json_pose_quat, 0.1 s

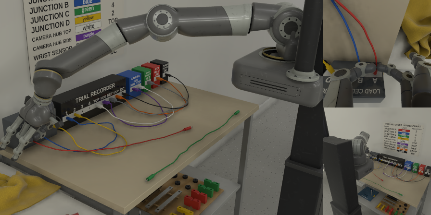R 729 495 51, 35 6 -93, -5 100 4, 0, tips 0 -15 158, 30 95 176, 0 8 161, -30 95 176. Base. Camera -387 1323 761, 52 -76 -40, -82 -58 3
{"arm": {"position": [0.729, 0.495, 0.051], "rotation": [0.180, -0.023, 0.983, 0.024], "gripper": 0.000, "thumb": [0.000, -0.015, 0.158], "index": [0.030, 0.095, 0.176], "middle": [0.000, 0.008, 0.161], "ring": [-0.030, 0.095, 0.176]}, "base": [0.000, 0.000, 0.000]}

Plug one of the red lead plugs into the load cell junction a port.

{"arm": {"position": [0.739, 0.495, 0.054], "rotation": [0.183, -0.027, 0.982, 0.026], "thumb": [0.000, 0.001, 0.148], "middle": [0.000, -0.018, 0.142], "ring": [-0.030, 0.096, 0.176]}}
